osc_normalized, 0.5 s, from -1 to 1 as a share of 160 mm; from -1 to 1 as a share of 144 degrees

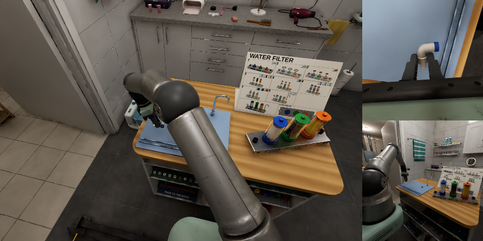R 491 389 71, -7 -36 -93, -94 -29 19, 19. Base. Camera 7 167 712, 63 14 -77, 22 -98 0

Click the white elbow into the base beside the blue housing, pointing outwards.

[0.048, -0.800, 0.050, -0.123, 0.008, -0.067, 1.00, 0.000, 0.000, 0.000]
